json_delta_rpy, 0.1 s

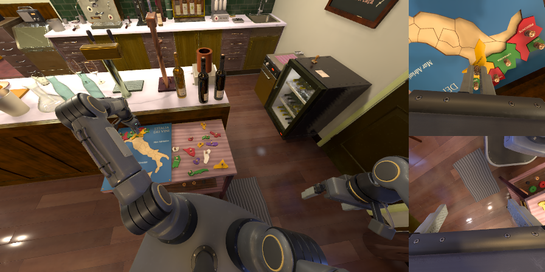R 236 -329 287, 0 0 -100, 0 100 0, 110. L 435 589 76, 0 0 -100, 23 97 0, 10. Base. Camera 42 21 766, 56 16 -81, 28 -96 0

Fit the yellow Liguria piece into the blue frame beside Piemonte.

{"left": {"position": {"x": -10.6, "y": 15.5, "z": -0.2}, "rotation": {"roll": -0.3, "pitch": 0.1, "yaw": -5.5}, "grip": 0.06}}
